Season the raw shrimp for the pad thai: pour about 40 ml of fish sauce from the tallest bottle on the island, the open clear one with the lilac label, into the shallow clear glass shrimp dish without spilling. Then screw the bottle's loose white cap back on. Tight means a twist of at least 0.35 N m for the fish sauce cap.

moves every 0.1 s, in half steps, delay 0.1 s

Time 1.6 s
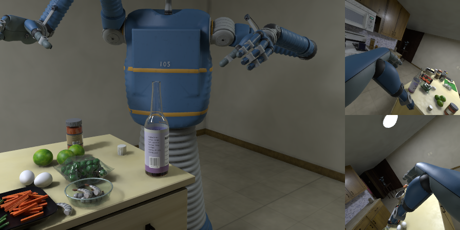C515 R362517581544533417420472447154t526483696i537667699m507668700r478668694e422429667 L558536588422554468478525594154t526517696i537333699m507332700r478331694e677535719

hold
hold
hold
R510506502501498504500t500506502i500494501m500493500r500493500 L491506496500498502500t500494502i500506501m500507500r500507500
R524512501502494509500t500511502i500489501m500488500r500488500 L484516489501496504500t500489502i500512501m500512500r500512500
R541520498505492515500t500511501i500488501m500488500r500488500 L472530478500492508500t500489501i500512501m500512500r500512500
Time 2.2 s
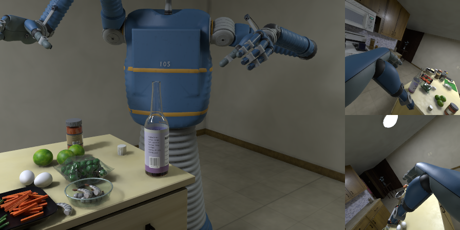C515 R363517581544534417421472446152t526485697i537663700m507664700r478664694e423429666 L558537588422553467477525594152t527515697i537337700m507336700r478336694e677534718

R552526494507490518500t500512500i500488500m500488500r500488500e548522477 L466538469502490513500t500489500i500510500m500511500r500511500
R560528494508488520500t500510500i500488500m500488500r500488500e544516484 L462542468501490515500t500493501i500503501m500501500r500505500
R554526495509488518500t500511500i500489500m500488500r500488500e525506497 L467538473500490512500t500498500i500503500m500504500r500504500
R541520498505490515500t500512500i500489500m500488500r500488500e507496506 L473528480500492508500t500493501i500503500r500501500
R530514502504492511500t500511500i500489500m500488500r500488500e496492509 L480520486501492506500t500503499i500498499m500501500
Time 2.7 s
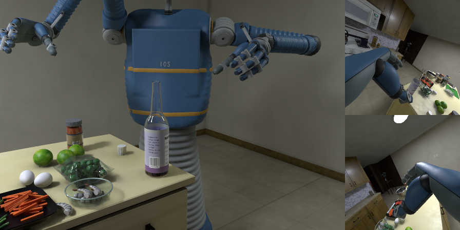C515 R374524580545544422429464439113t527504698i537643700m507644700r478644694e430431665 L551545580420547463470522593127t527501699i537349700m507348700r478348694e677526707

R524512503504492509500t500510500i500489500m500488500r500488500e494492509 L484516489501494504500t500499500i500500499m500501500
R524512501504492509500t500510500i500489500m500488500r500488500e494492509 L486516489501496504500t500490501i500506501m500504500
R525512499504492509500t500509500i500488500m500488500r500488500e498494508 L484516489501496504500t500501500i500501500m500501500
R527512497504494509500t500509500i500488500m500488500r500489500e507498504 L482518488501496506500t500502499e477408432
R527510499504494509500t500509500i500495500m500495500r500495500e515502499 L480516488501496506500e473424429
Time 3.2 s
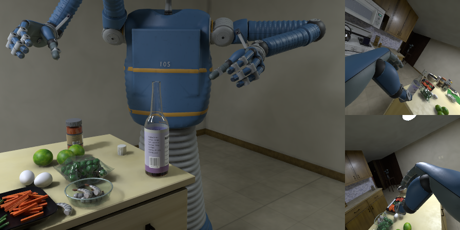C515 R380527580545550426435461434079t527520698i537625700m507625700r478625694e430429668 L547549577420543459465521591119t527497699i537352700m507351700r478349694e675505696

R527510499504494509500t500509500i500496500m500496500r500496500e513502498 L480516490503496507500e471438431
R531514500504492511500t500503499i500496499e505498503 L478518485503496507500t500501500e466442424
R541520498505490515500t500499500i500499500m500499500r500499500e498490512 L470528478502492509500e451436400
R554526497506488520500t500502500i500498500m500499500e496486518 L461540470502490511500e432432374
R565530493510486522500t500512499i500495499m500497499e511488515 L454546464502490513500e416442359
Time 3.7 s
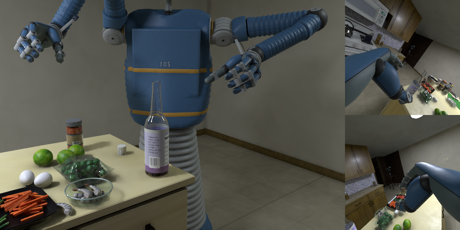C515 R388532579544556430443458430066t527527698i537618700m507619700r478620694e431427670 L543554572419539456460517590125t527501698i537350700m507350700r478349694e668493679

R571534492509484524500t500502500i500499500m500499500e513488515 L451550459501490515500e412468360
R579536493511484527500t499500500i500502500m500501500e508486520 L449554457503488515500e411498366
R583538494511482529500t500496501e513488517 L448558457503486517500e410520372
R589540494512482531500t500499500m500501500e513488519 L442562454503486517500e403538372
R602548492514478533500e506486520 L433570446502484519500
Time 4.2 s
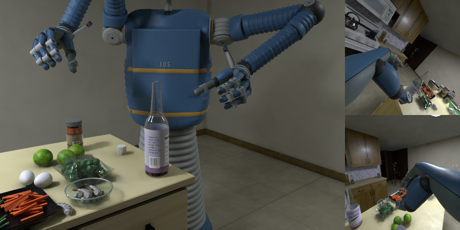C515 R404540577538569439459453421062t526531698i537619699m507619699r478620694e435423675 L533566562419530449450511586125t527501698i537350700m507350700r478349694e650493651

R615554488515476538500e498484522 L425578436502484519500
R625560487516474542500e494486519 L418586430502484519500
R629564485518472544500e496492511 L414586430503486517500
R633570486520472543500e500502498 L416580432504488513500
R629578485522472541500e510514482 L424570440503490507500
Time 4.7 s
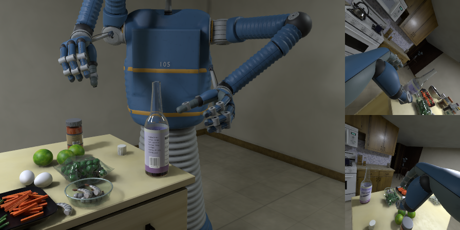C515 R428555574524585454487455411062t526531698i537619699m507619699r478620694e437421680 L516583547421518442441502581125t527501698i537350700m507350700r478349694e625509627

R618590483527474536500e506526460 L444550456
R602604480530476533500e500542441 L463532472
R580618475534480525500e495558422 L483514484
R560626475537486520500e500574408
R536626475536492513500e493584403
